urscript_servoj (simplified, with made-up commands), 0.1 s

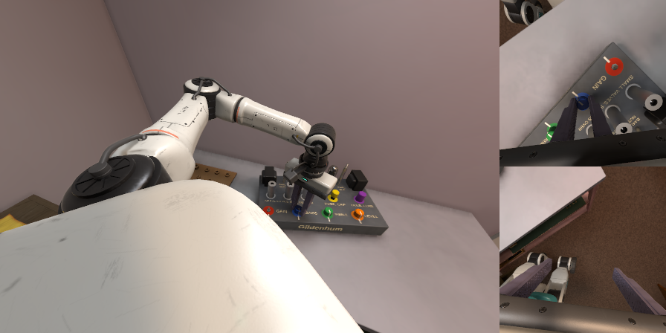R joints 110 63 -77 123 -64 110 -114, 330 -260 1092, 0 0 -100, 0 -100 0, 128. L joints 97 63 -106 115 -92 79 70, 406 290 880, 0 0 -100, -31 95 0, 24. Torso joints 356. Base. Head 62 40. Camera 110 75 1335, 36 68 -64, 88 -47 0
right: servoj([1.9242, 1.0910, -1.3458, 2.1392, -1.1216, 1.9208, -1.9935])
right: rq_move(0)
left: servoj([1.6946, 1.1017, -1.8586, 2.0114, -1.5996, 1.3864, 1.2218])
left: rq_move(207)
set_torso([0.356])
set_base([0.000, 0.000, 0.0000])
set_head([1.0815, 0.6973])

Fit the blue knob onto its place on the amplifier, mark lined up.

left: servoj([1.6945, 1.1019, -1.8578, 2.0120, -1.5994, 1.3870, 1.2247])
left: rq_move(177)
set_base([0.000, 0.000, -0.0003])
